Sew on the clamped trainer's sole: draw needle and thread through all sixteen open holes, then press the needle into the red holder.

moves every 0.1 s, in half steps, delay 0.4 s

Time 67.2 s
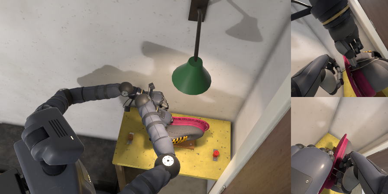C556 R524820424492599512597510478006t518532606i518562608m506543574r490540566l479539560e524762346 L528820441553583485418555514000t518461606i520449608m507457569r490459561l479460556e405809452

R518504496500494500500 L523496512
R512512497 L522498501t501493497i501507495m500499498r500499498l500499499
R507510498 L512498501
L502500501t501492496i502509494m500499498l500499498
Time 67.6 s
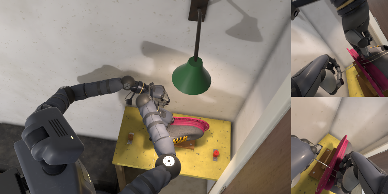C556 R526819424492599512598510482006t518532606i518562608m506544574r490540566l479539560e525761345 L530820450553583485418555514000t518461606i520449608m507457569r490459561l479460555e408807454

hold
Lt501491495i502510493r500499498
R500500500
Lt501490494i502511492m500500498l500500499
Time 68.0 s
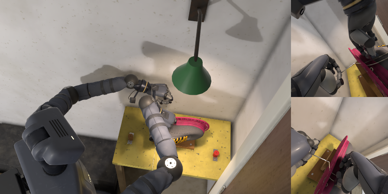C556 R528821424492599512598510483006t518532606i518562608m506544574r490540566l479539560e526762344 L534819451553583485418555514000t518461606i519449608m507456566r490458559l478459554e411807454

hold
Lt501489494i502511492r499500498l500499499
hold
hold
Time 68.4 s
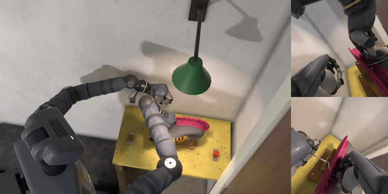C556 R528821424492599512598510483006t518532606i518562608m506544574r490540566l479539560e525762344 L533819450553583485418555514000t518461606i520449608m507455565r490457558l478459552e411807454

hold
hold
hold
hold
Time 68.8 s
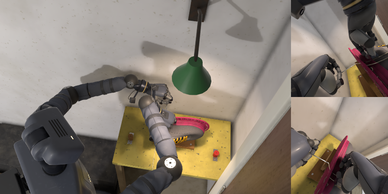C556 R528821424492599512598510483006t518532606i518562608m506544574r490540566l479539560e525762344 L533819450553583485418555514000t517461606i519449608m507455564r489457556l478458551e411807454

hold
hold
hold
hold
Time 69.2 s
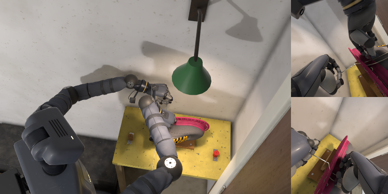C556 R528821424492599512598510483006t518532606i518562608m506544574r490540566l479539560e525762344 L533819450553583485418555514000t517461606i519449608m507455564r489457556l478458551e411807454

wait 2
L499498494496504502500
L497498490493508502500
L498498489494506501500
L498498486
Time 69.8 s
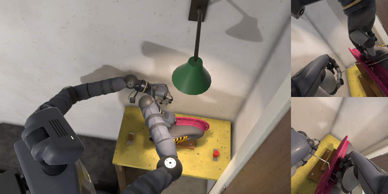C556 R528821424492599512598510483006t518532606i518562608m506544574r490540566l479539560e525762344 L533819450553583485418555514000t517461606i519449608m507455564r489457556l478458551e411807454

L499498484
L498500486
hold
hold
